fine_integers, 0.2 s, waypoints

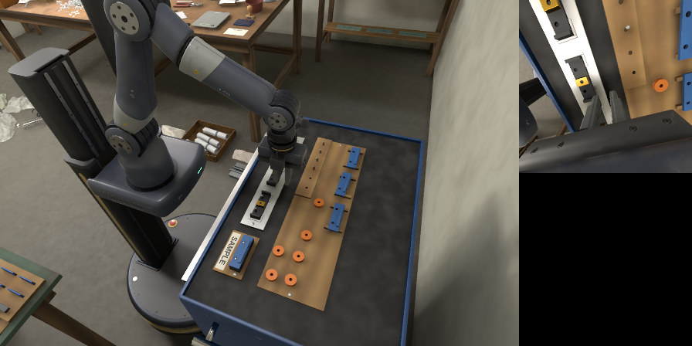R 488 43 44, 0 0 -100, 100 1 0, 18. Base. Camera 679 -470 678, -30 60 -74, 92 38 -7
48792,4253,4400,22149,22277,-84,1834,0,0,0

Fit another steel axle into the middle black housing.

51978,9107,4336,22143,22269,-31,1834,-6,0,0
